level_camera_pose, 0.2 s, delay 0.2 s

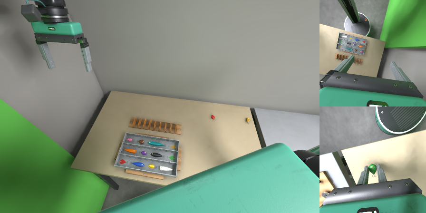R 477 775 151, 0 100 0, -98 0 21, 24. L -282 269 385, -5 96 -28, -100 -3 9, 110. Base. Head -19 50. Camera 1649, 0 77 63, 100 0 0
R619694288500600500402500521024 L429567346495596472400497509110 B500500500 E500500

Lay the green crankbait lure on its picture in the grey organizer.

R606687293500600500400500500023
